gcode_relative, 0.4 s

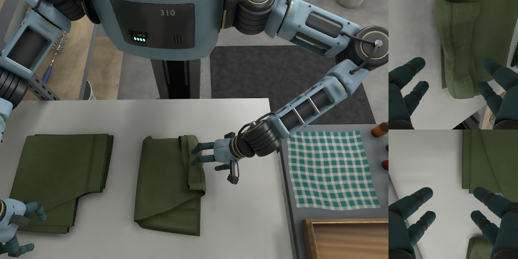R 618 -252 151, 19 0 -98, -98 -2 -19, 50, tips 18 -33 131, 19 33 131, -19 33 131, -19 -33 131. L 373 160 64, 4 -55 -83, 7 -83 56, 71, tips 18 44 131, 19 -43 131, -19 -43 131, -19 43 132. Base. Camera 598 148 790, -41 -5 -91, -10 99 0

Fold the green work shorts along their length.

T1 G91 G1 X0.0 Y0.0 Z0.0 A0.0 B0.0 C0.0 S50.2
T2 G91 G1 X-0.1 Y3.1 Z5.4 A3.5 B0.2 C0.1 S71.0
